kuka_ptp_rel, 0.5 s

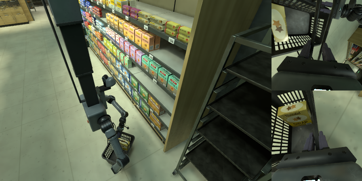R joints 10 48 -116 73 51 1 -125, 157 -271 225, 56 47 -68, 64 -77 -1, 19. L joints 42 18 -88 95 -65 -10 -76, 185 -66 408, -48 -39 -78, -61 -49 62, 40. Torso joints 92. Base. Camera -94 -1041 2005, 36 67 -65, 88 -48 -1

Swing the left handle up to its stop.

R: GRIP(1.0)
L: PTP_REL {A1 -3.41, A2 -2.40, A3 -0.24, A4 -2.81, A5 2.52, A6 3.70, A7 -2.26}
